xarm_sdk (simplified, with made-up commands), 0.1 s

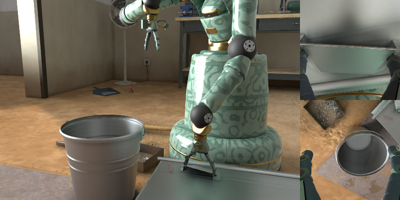R 347 -32 518, 0 0 -100, 0 100 0, 83, tips 0 -50 96, 0 49 97. L 325 246 150, 0 0 -100, 51 -86 0, 83, tips 0 47 96, 0 -50 96. Camera 801 843 520, -45 -87 -20, -89 45 0
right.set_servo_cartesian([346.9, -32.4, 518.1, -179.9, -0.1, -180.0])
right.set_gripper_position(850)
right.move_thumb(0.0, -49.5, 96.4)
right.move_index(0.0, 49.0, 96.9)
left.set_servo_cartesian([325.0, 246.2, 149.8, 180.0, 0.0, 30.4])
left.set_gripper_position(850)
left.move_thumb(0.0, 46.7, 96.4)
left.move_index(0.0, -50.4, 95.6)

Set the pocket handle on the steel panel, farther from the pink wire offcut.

right.set_servo_cartesian([346.8, -32.5, 518.3, -179.9, 0.0, -180.0])
left.set_servo_cartesian([312.9, 256.0, 165.0, 179.7, -0.1, 32.5])
left.set_gripper_position(730)
left.move_thumb(0.0, 20.1, 98.3)
left.move_index(0.0, -10.2, 98.7)
